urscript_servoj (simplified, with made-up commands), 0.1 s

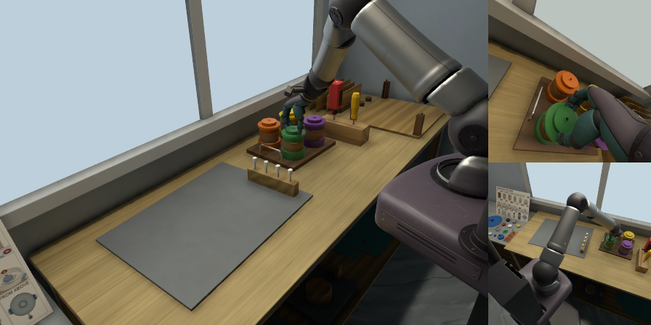R joints -9 57 -30 82 -100 -25 112, 693 -76 126, 0 3 -100, 100 -4 0, 50, tips 15 10 125, 24 75 125, 7 74 125, -10 43 56, -22 42 51. Torso joints 732. Base. Camera -215 655 645, 76 -43 -49, -52 -85 -5
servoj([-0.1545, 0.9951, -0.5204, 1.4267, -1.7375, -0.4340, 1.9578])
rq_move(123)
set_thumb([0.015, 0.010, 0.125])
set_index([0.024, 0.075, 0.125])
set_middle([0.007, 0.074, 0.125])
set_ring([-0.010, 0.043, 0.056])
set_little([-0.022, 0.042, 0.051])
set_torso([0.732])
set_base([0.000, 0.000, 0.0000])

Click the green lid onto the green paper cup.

servoj([-0.1725, 0.9813, -0.5459, 1.4334, -1.7716, -0.4543, 1.9971])
rq_move(164)
set_thumb([0.017, 0.024, 0.124])
set_index([0.023, 0.070, 0.124])
set_middle([0.006, 0.070, 0.124])
set_ring([-0.010, 0.043, 0.055])
set_torso([0.731])
